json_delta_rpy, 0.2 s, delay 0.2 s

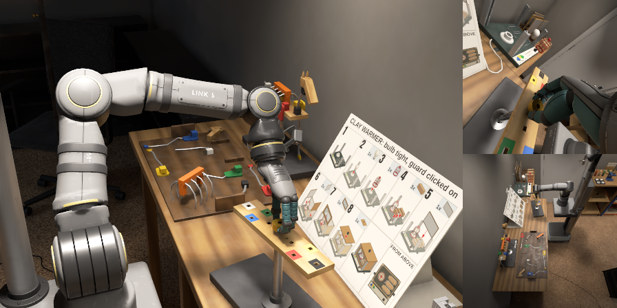R 403 34 210, -4 1 -100, -2 -100 -1, 19, tips 11 23 104, 20 54 106, 5 56 105. Base. Camera 39 -729 761, 30 85 -44, 94 -33 0

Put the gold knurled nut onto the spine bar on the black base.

{"arm": {"position": {"x": -0.1, "y": -0.3, "z": 0.1}, "rotation": {"roll": -1.0, "pitch": 0.0, "yaw": -22.4}, "grip": 0.05}}
